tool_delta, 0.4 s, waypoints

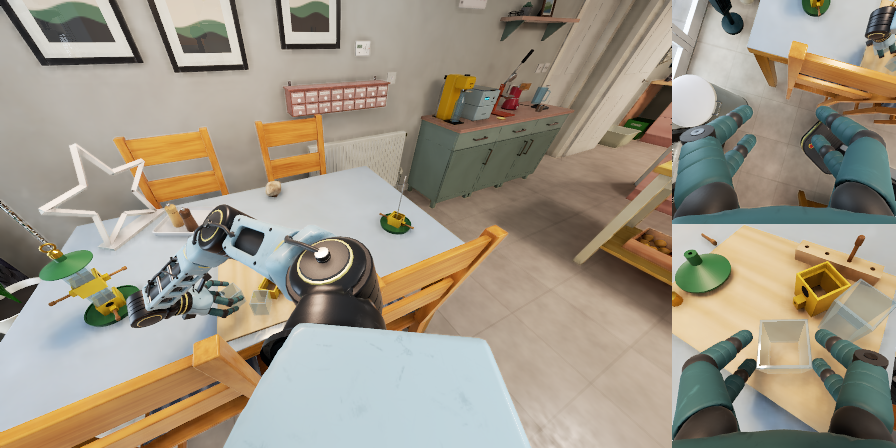R -336 633 401, 45 69 57, 78 0 -62, 64, tips 19 -40 131, 19 40 131, -19 40 131, -19 -40 131. L -470 252 -161, -29 89 35, 77 0 64, 65, tips 18 41 131, 19 -40 131, -19 -40 131, -19 40 131. Base. Head -85 40. Camera 691, 0 64 77, 100 0 0

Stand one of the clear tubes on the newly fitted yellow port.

R500500500500500500465t500517500i500484500m500484500r500516500 L500500500500500500501t500500500i500500500m500500499r500500499 B500500500 E500500
